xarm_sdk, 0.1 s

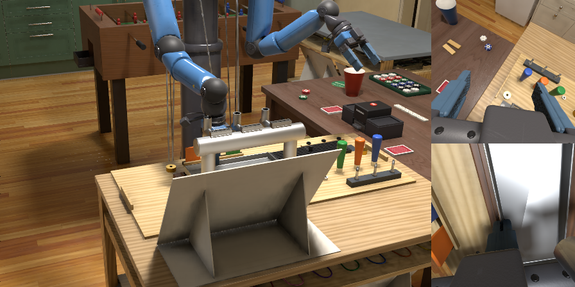R 565 -59 70, 0 0 -100, 98 22 0, 3. L 392 478 302, 63 44 -64, 57 -82 0, 94. Base. Camera 2126 -322 838, -90 15 -41, 17 99 1
right.set_servo_cartesian([565.5, -58.7, 69.8, 180.0, 0.1, 102.5])
right.set_gripper_position(23)
left.set_servo_cartesian([391.9, 478.0, 302.0, -179.8, -49.8, 34.6])
left.set_gripper_position(850)
base.move(0.0, 0.0, 0.0)

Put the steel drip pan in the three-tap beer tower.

right.set_servo_cartesian([565.6, -58.7, 65.5, 179.7, -0.3, 102.5])
right.set_gripper_position(0)
left.set_servo_cartesian([391.6, 478.1, 302.1, -179.8, -49.9, 34.6])
base.move(-0.1, 0.1, 0.0)
